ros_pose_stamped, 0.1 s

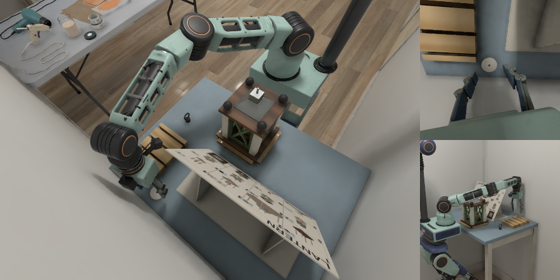R 704 -72 68, 9 3 -100, -32 95 0, 72. Base. Camera 692 203 698, -33 -33 -88, -63 78 -6
pose: {position: {x: 0.7043, y: -0.0716, z: 0.0682}, orientation: {x: -0.160, y: 0.986, z: 0.006, w: 0.048}}
gripper: {position: 0.0721}
base: {forward: 0.0000, left: 0.0000, turn_left: 0.000}

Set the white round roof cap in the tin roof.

pose: {position: {x: 0.7041, y: -0.0727, z: 0.0641}, orientation: {x: -0.159, y: 0.986, z: 0.006, w: 0.050}}
base: {forward: -0.0001, left: 0.0000, turn_left: 0.000}
